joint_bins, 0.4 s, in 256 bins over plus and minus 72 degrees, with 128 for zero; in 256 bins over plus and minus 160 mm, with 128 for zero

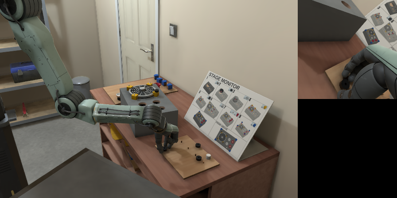R joints 48 14 80 34 -80 -70, 507 -294 28, -1 0 -100, 94 34 -1, 31, tips 19 31 149, 30 82 150, 8 81 150, -13 48 80. Torso joints 794. Base. Camera -69 -1046 747, 49 75 -45, 83 -56 -2

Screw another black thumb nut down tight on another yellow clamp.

128 128 128 128 128 128 41 129 134 126 128 125 127 128 125 126 128 128 125 128 128 128 128
